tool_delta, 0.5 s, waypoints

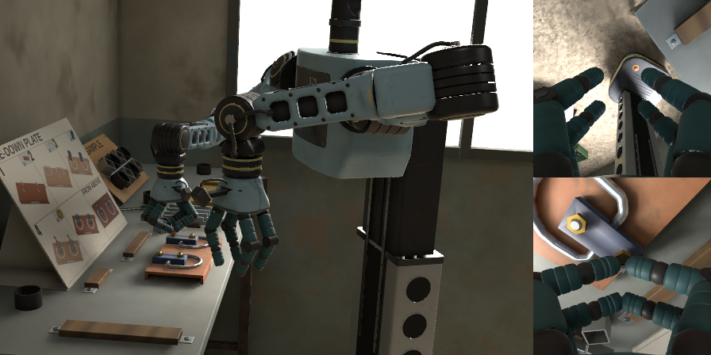R -200 510 1489, 0 100 -1, -82 0 -57, 3, tips 19 -9 109, 19 10 109, -19 6 108, -19 -6 107. L -25 375 987, 1 100 -1, -70 1 72, 33, tips 19 25 131, 19 -25 131, -19 -25 131, -19 25 131. Base. Camera 546, 1 24 97, 100 -4 0

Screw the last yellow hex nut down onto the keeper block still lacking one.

R514482501500499653497t500505497i500492494m500496497r500504497 L500500500500500500501t500500500i500500500m500499500r500500500 B500500500
